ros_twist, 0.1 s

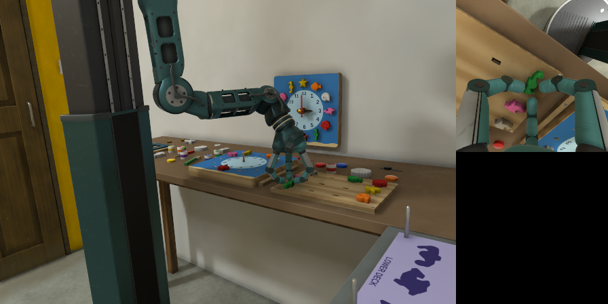R 347 159 22, 0 0 -100, -95 30 0, 27, tips 0 -22 137, 19 11 137, -19 11 137. Base. Camera 523 -734 325, -36 90 -22, 93 36 -6

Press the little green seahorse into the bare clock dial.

twist: {linear: {x: 0.000, y: 0.000, z: 0.000}, angular: {x: 0.00, y: 0.00, z: 0.00}}
gripper: {position: 0.027}
thumb: {thumb_x: 0.000, thumb_y: 0.000, thumb_z: 0.000}
index: {index_x: 0.000, index_y: 0.000, index_z: 0.000}
middle: {middle_x: 0.012, middle_y: -0.003, middle_z: 0.000}
cmd_vel: {linear: {x: 0.000, y: 0.000}, angular: {z: 0.00}}
